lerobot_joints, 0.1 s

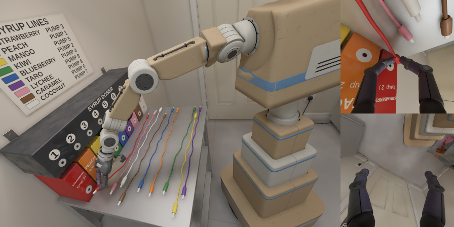R joints -15 138 25 136 -55 31 73, 271 -345 285, 0 0 -100, 0 100 0, 126, tips 0 -74 146, 0 74 147. L joints 30 92 -115 51 -13 7 105, -18 894 52, -16 54 -83, -93 -36 -6, 8, tips 0 12 145, 0 -12 145. Torso joints 542. Base. Camera -477 569 609, 82 -8 -57, -25 -94 -22
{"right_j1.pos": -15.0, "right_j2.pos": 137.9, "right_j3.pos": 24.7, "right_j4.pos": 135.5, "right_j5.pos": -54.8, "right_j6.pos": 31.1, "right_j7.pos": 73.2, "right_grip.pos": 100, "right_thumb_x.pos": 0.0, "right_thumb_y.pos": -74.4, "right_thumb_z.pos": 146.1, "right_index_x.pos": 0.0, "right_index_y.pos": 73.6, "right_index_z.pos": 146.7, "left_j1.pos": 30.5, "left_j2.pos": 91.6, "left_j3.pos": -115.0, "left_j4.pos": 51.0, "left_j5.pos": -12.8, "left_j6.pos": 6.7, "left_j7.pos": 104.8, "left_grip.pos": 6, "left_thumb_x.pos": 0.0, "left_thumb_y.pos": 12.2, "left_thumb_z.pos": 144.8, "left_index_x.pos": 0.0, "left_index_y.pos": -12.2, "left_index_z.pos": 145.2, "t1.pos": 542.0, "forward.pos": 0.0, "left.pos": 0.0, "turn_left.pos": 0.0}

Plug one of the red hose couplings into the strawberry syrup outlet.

{"right_j1.pos": -15.1, "right_j2.pos": 137.9, "right_j3.pos": 24.7, "right_j4.pos": 135.5, "right_j5.pos": -54.8, "right_j6.pos": 31.1, "right_j7.pos": 73.2, "right_grip.pos": 100, "right_thumb_x.pos": 0.0, "right_thumb_y.pos": -74.4, "right_thumb_z.pos": 146.1, "right_index_x.pos": 0.0, "right_index_y.pos": 73.6, "right_index_z.pos": 146.8, "left_j1.pos": 25.2, "left_j2.pos": 94.3, "left_j3.pos": -123.3, "left_j4.pos": 51.4, "left_j5.pos": 5.7, "left_j6.pos": 11.8, "left_j7.pos": 106.3, "left_grip.pos": 0, "left_thumb_x.pos": 0.0, "left_thumb_y.pos": -16.3, "left_thumb_z.pos": 127.3, "left_index_x.pos": 0.0, "left_index_y.pos": 27.3, "left_index_z.pos": 118.4, "t1.pos": 542.0, "forward.pos": 0.0, "left.pos": 0.0, "turn_left.pos": 0.0}
